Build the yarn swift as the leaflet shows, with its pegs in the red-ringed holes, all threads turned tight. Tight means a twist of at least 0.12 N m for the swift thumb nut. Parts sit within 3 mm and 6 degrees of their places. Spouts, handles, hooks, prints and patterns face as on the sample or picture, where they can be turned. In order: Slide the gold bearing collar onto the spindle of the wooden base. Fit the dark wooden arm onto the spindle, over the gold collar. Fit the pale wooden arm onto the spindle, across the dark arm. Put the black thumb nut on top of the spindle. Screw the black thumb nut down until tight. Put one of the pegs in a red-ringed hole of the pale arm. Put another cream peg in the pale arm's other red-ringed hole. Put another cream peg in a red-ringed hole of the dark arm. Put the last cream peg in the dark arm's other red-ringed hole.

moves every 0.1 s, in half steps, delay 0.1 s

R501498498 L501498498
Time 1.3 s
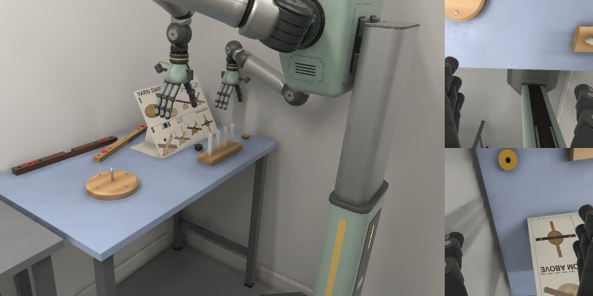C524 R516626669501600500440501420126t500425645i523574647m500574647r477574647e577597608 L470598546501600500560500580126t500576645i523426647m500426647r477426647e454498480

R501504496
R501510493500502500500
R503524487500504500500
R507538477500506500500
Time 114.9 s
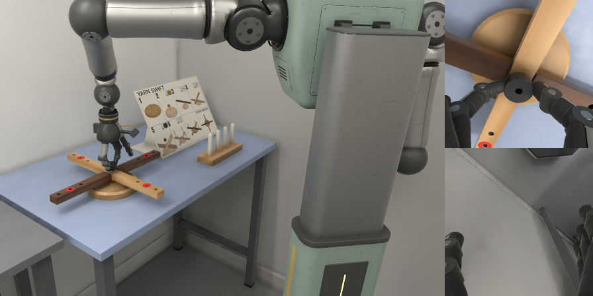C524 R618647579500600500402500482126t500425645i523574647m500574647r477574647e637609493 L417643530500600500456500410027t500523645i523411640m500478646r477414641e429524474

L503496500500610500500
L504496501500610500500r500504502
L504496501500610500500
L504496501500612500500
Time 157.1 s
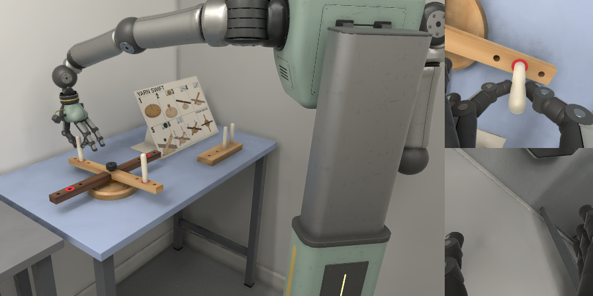C524 R619647579500600501402500482126t500425645i523574647m500574647r477574647e637609493 L383638554511599497406512532009t500514643i523420645m500487646r477422645e440540524

hold
hold
hold
hold
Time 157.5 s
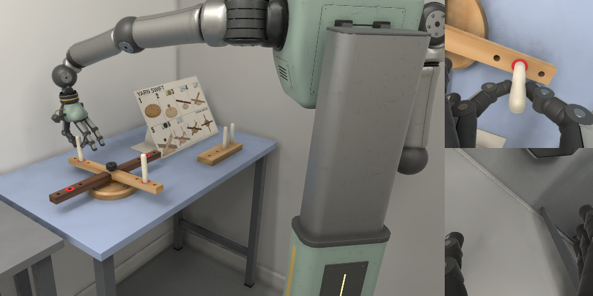C524 R619647579500600500402500482126t500425645i523574647m500574647r477574647e637609493 L383637554512599496406512532010t500514643i523420645m500487646r477422645e440539524

L506500492503500503500
L508494491505500504500
L506488490505500507500
L508484491506500508500
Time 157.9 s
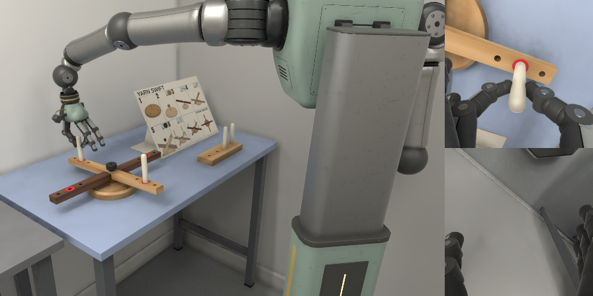C524 R618647579500600500402500482126t500425645i523574647m500574647r477574647e637609493 L383637553509600499406509533010t500514643i523420645m500487646r477422645e435534515

L506480492508500509500
L507484495508500506500t500481491i500501500m500531482
L504490498t500493498m500512496
L503496500t500501500i500499500m500500501
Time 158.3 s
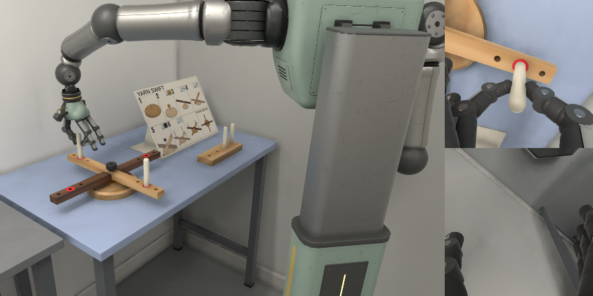C524 R619647579500600501402500482126t500425645i523574647m500574647r477574647e637609493 L384634552504600503406503533010t500515644i523421645m500486646r477422645e431530504

Li500499500m500499500
Lt500500499
L503496497t500500499m500500499
Lt500503499m500498499
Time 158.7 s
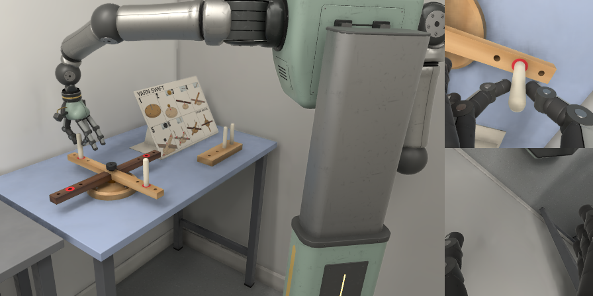C524 R618647579500600500402500482126t500425645i523574647m500574647r477574647e637609493 L384634553504600503406503533015t500516644i523420645m500484647r477422645e431530504

Lt500508500i500493496m500493499r500492496
Lt500510501i500488493m500492500r500486492
Lt500507501i500487492m500494500r500486492
Lt500503501i500488492m500497501r500487491
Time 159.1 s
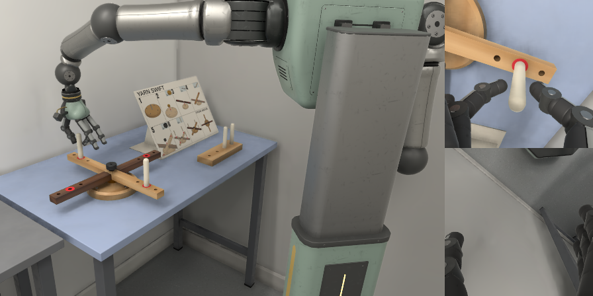C524 R618647579500600500402500482126t500425645i523574647m500574647r477574647e637609493 L384634553504600503406503533029t500524644i523410639m500477646r477411639e431530504

Li500490492r500488491
Li500491493r500490493
hold
Li500496497
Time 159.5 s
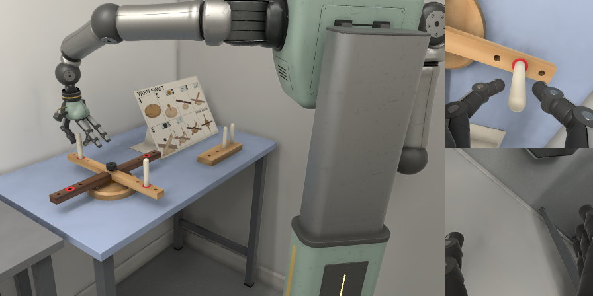C524 R618647579500600500402500482126t500425645i523574647m500574647r477574647e637609493 L384634553504600503406503533031t500525645i523398630m500476647r477398630e431530504

L504496498
L504488498r500499499
L503474497r500498498
L503456497i500499499
L507444498
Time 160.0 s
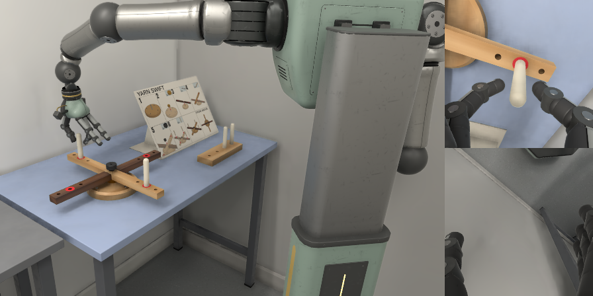C524 R618647579500600500402500482126t500425645i523574647m500574647r477574647e637609493 L384630553504600503406503533031t500525645i523398630m500476647r477399631e430528502

L526442509500502500500
L547446519499506502500
L573462531499506502500
L591476538499506502500
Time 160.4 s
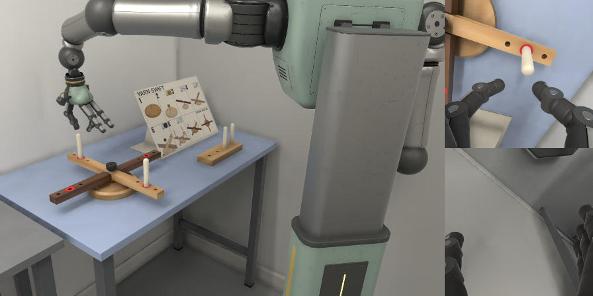C524 R618647579500600500402500482126t500425645i523574647m500574647r477574647e637609493 L390619556503600503407502536031t500525645i523399630m500476647r477399631e429524496

L598486542499506502500i500498498
L599490544500506500500
L600494543500506500500
L600496543500506500500
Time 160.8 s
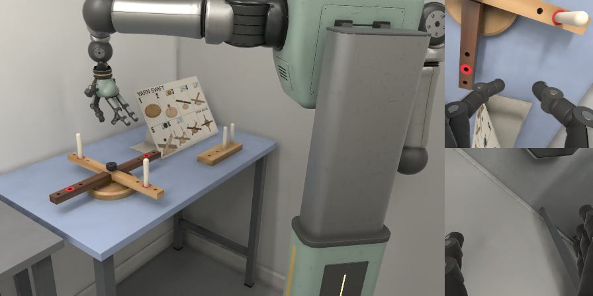C524 R619647579500600500402500482126t500425645i523574647m500574647r477574647e637609493 L411616566502600502408501540031t500525645i523399631m500476647r477399631e429524497

L600498543500504500500
L600498543500504500500
L597500543500506500500
Re499500504 L602500544500506500500e516492558
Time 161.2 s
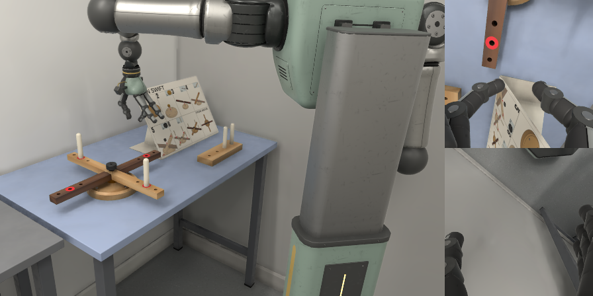C524 R618647579500600500402500482126t500425645i523574647m500574647r477574647e637609493 L433616576502600502410501543031t500525645i523399631m500476647r477399631e431524506

L602502544499504502500e520484566
L599500544499504502500e524480570
L598502542500506500500e528484569
L598502542500506500500
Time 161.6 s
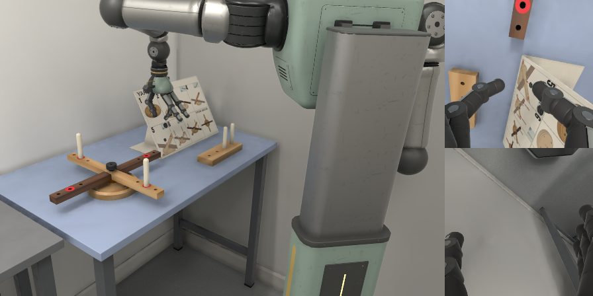C524 R619647579500600500402500482126t500425645i523574647m500574647r477574647e637609493 L454617586501600501411500546031t500525645i523399631m500476647r477399631e436520520

L601506541500504500500
L598506542500504500500e546488576
Re500502503 L599506544500506500500e555486581
L599506544499506502500e562496579
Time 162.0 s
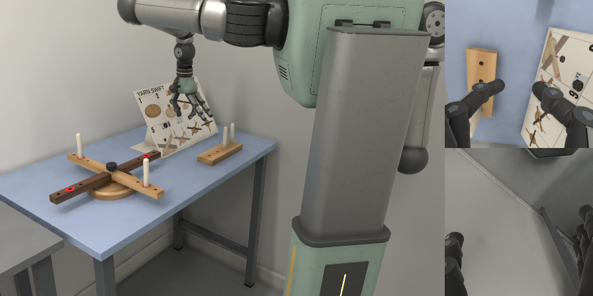C524 R618647579500600500402501482126t500425645i523574647m500574647r477574647e637608493 L475619596501600501413500550031t500525645i523399631m500476647r477399631e446519537

L598510542499504502500
L597508543500504500500
L593516539500506500500
L590520537500506500500
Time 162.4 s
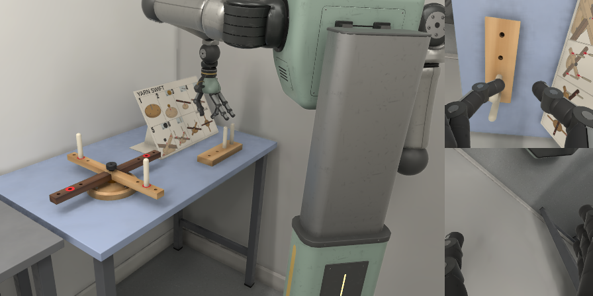C524 R619647579500600501402500482126t500425645i523574647m500574647r477574647e637610493 L497622605500600500415500553031t500525645i523399631m500476647r477399631e460521552

L572522530502504501500
L551524520502504501500
L526522509
L506518502501502498500
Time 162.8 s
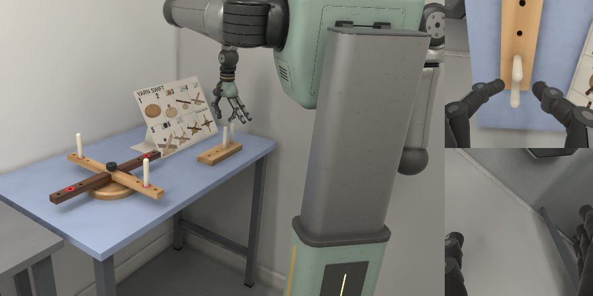C524 R619647579500600500402500482126t500425645i523574647m500574647r477574647e637610493 L510626611499600500417499555031t500525645i523399631m500476647r477399631e469524558

L498510499
hold
L500498497
hold
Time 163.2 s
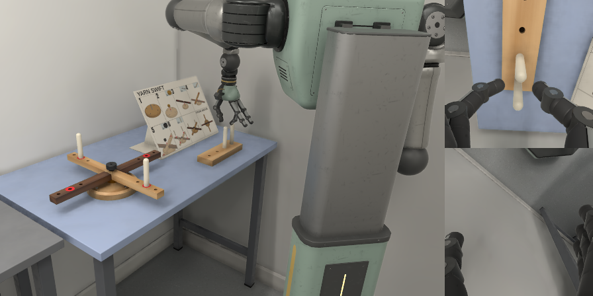C524 R619647579500600500402500482126t500425645i523574647m500574647r477574647e637610493 L510629612500600500417500556031t500525645i523399631m500476647r477399631e470526559

hold
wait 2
L498498496
hold
hold
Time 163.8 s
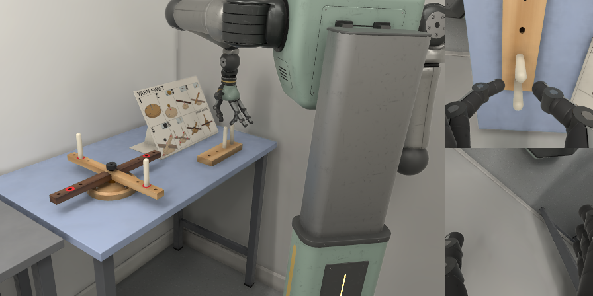C524 R619647579500600500402500482126t500425645i523574647m500574647r477574647e637610493 L510629612500600500417500556031t500525645i523399631m500476647r477399631e470526559

hold
L502508501
L500518503
L500530503
